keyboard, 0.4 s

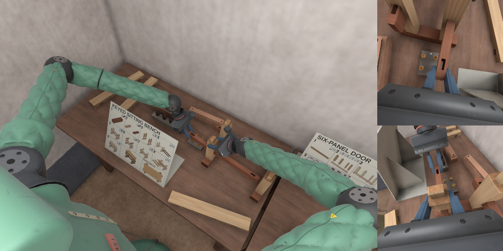R 112 1008 565, -60 64 47, 62 0 79, 40. L -1 1069 653, 39 87 -30, -62 0 -79, 20. Base. Camera 1193, -1 83 55, 100 1 0

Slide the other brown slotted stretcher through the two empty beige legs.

R> x10 L> d2 s1 x20
